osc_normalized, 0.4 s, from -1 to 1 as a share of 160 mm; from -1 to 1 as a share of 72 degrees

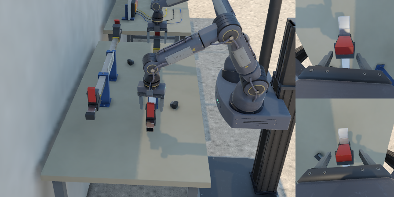R 504 -413 127, 0 0 -100, -100 0 0, 89. L 501 307 127, -1 -13 -99, 99 -12 1, 75. Base. Camera 450 1580 971, 5 -85 -53, -100 -6 1

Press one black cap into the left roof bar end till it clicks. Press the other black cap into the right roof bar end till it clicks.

[0.026, 0.272, 0.140, -0.016, 0.000, 0.024, -0.63, -0.219, -0.288, 0.039, 0.011, -0.007, -0.554, -0.37, 0.000, 0.000, 0.000]
